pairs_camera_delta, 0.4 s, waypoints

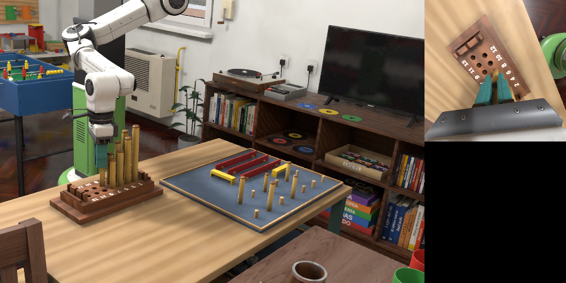R -322 59 1356, -9 94 33, -43 -34 84, 15. Base. Camera 658, 8 -94 -33

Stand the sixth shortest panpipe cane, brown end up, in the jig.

position x=+0 y=+1 z=+0 grip=+15 | base forward=+0 left=+0 turn_left=+0.0
